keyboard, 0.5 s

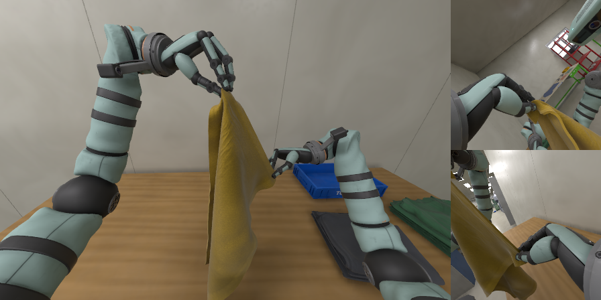R 120 217 324, -66 42 -62, -69 0 73, 0, tips 13 31 105, 18 41 105, 6 44 106. L -2 9 253, 66 71 -25, -66 71 25, 0, tips 14 -30 105, 19 -42 105, 4 -41 106. Base. Head 0 18. Camera 606, 0 42 91, 100 0 0

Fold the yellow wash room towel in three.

R> a2 r20 w15 i5 e5 l4 L> a18 r6 w18 k1 q11 j1
